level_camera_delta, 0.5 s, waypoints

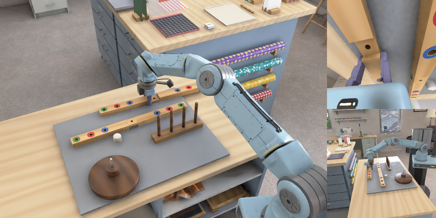R -71 856 1018, 0 100 0, 38 0 -93, 36. Base. Camera 882, -1 66 75, 100 1 0

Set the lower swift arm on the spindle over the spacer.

R499488496500500500490 B500500500
